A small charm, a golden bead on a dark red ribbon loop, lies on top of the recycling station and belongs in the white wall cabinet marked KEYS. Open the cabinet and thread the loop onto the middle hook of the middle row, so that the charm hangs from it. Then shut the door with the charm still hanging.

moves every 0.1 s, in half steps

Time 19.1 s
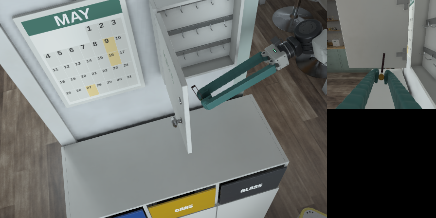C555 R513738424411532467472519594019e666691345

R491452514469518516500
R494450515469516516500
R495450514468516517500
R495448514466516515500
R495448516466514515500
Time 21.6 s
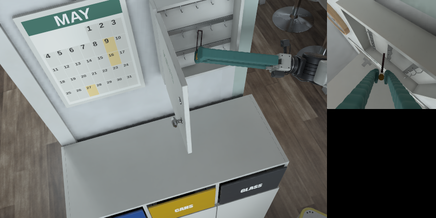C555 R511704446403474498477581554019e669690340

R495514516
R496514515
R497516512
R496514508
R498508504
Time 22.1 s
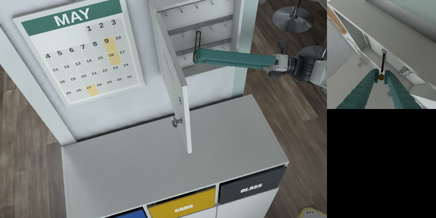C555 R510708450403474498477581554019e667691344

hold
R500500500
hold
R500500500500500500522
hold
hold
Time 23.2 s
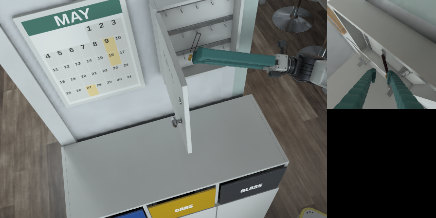C555 R510708450403475498477581554042e667691344

R499502498
R500514497
R500526497
R502532496
R503534490
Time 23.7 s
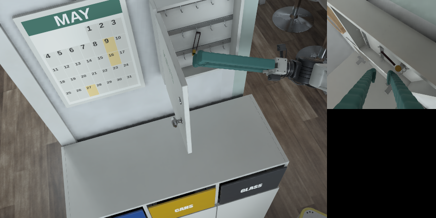C555 R511713449403474498477581554042e666691345

R507532470
R511526449
R518514431
R522508426
R518504434
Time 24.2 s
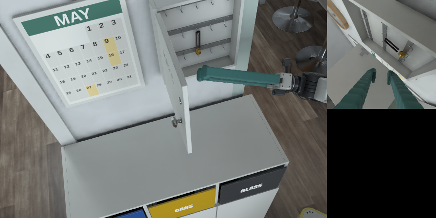C555 R514718435404474499477581554042e671689335

R512504453
R506502478
hold
hold
hold
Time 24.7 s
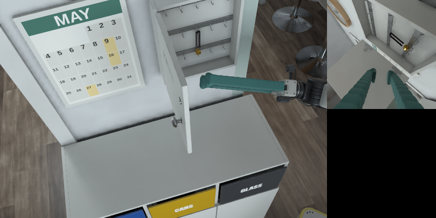C555 R516719429403474498477581554042e673688330

R498498494506496495500
R495496486514492492500
R494496479520490490500
R495500474526486488500
R497504470529484483500
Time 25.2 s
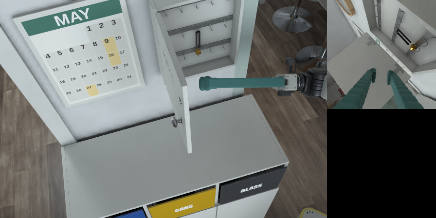C555 R515718425402483488479574564042e673689332

R499512468530484480500
R502518463530484480500
R503524465527484479500
R504530462525484476500
R506534458523484475500
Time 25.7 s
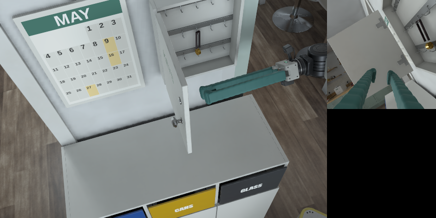C555 R515724416404507472482560578042e673689333

R506536455521484471500
R508538454521484469500
R506540448521486469500
R505542441519488468500
R501542432517490467500
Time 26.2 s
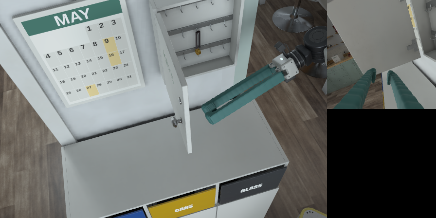C555 R517734402415538465486548586042e673688329

R498540424516492465500
R494534419515494466500
R491532419513498470500
R486528422512500476500
R485520424511500479500
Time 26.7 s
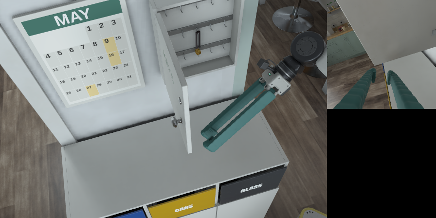C555 R515744382431565469496539592042e675688321

R481520429511500482500
R478520431512500483500
R474516437513502488500
R474514439512502489500
R470510445514502492500
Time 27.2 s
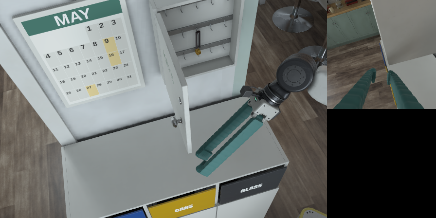C555 R509748364441578479503527596042e677687317

R459506453518500494500
R454502459520500497500
R447502467523502497500
R437492477526500501500
R423484491531498504500
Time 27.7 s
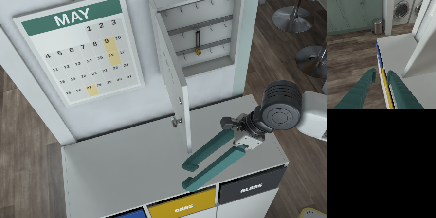C555 R495749354445584498505506600042e672688317

R413474508533498507500
R411464522537498509500
R415462540534496509500
R425460550533496510500
R446468551526496508500
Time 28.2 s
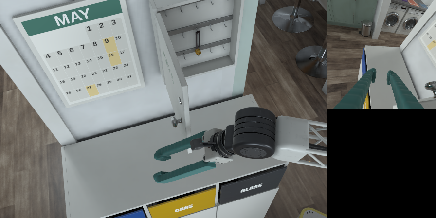C555 R473740361442578522503475597042e658689318

R472476539518498507500
R491488527509500506500
hold
R501500502
hold
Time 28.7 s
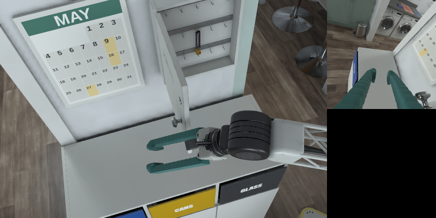C555 R469737367439574528503467594042e657689318

R501500502
R516500501
R536500501
R550498503
R555498503
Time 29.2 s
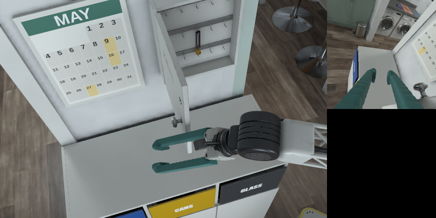C555 R475737367439574528503467594042e664688317

R559500505
R566498508
R574500514
R581500521
R590500529
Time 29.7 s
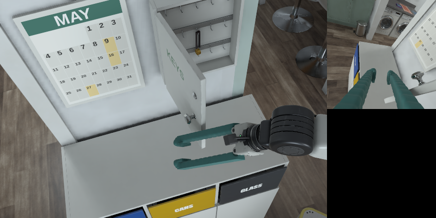C555 R494737370438574528503467594042e682687314

R592500535
R591498544
R589500551
R585500559
R578500564
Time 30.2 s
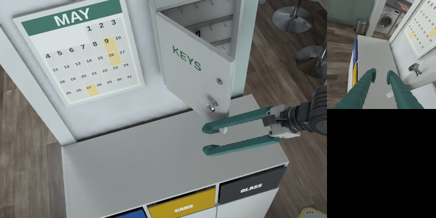C555 R518737382438573527502467594042e699688307

R572500568
R567500572
R561500577
R553502583
R547502588
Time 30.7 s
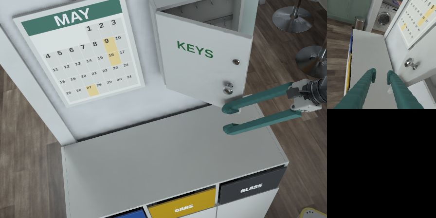C555 R535737402438574526502468595042e701689300

R542502591
R535502596
R528500599
R518502597
R511502590
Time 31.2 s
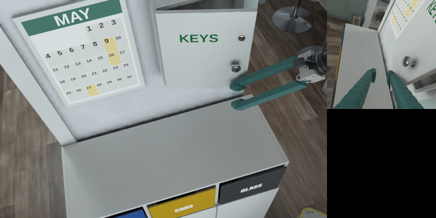C555 R544737427438574526502468595042e690688304

R504502578
R500500566
R497500552
R497498545
R496500538
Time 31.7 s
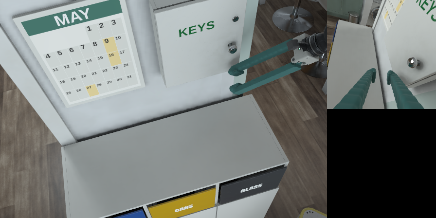C555 R544737444439575527502468595042e682687314

R495500534
R495500526
R495502524
R496500515
hold
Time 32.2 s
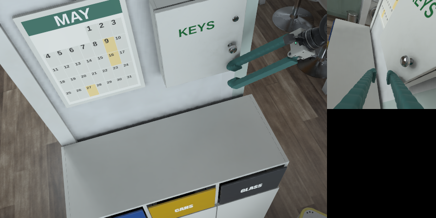C555 R543737449439574527502467594039e679687318

hold
R513488480500500500540
R531474454500500500540
R544464432500500500540
R543468425499500498540
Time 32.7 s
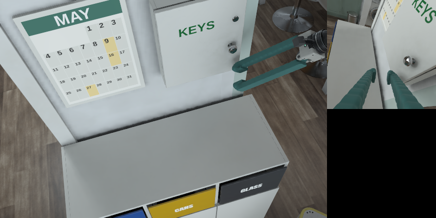C555 R548733442439574528503466594042e685687310

R542468423499500498540
R540470430499500498540
R532478446499500498537
R521486464
R509492483
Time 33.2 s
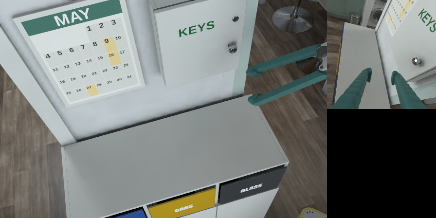C555 R557726425439574529503466594079e694689297

hold
hold
hold
hold
hold
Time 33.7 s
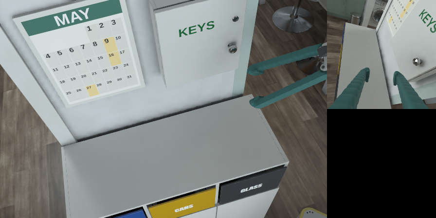C555 R558726425440574528503466594090e694689297

R500500500
hold
hold
hold
hold
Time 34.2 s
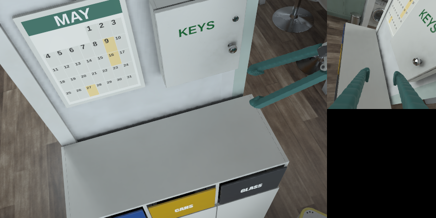C555 R558726425440574528503467594090e694689297

done
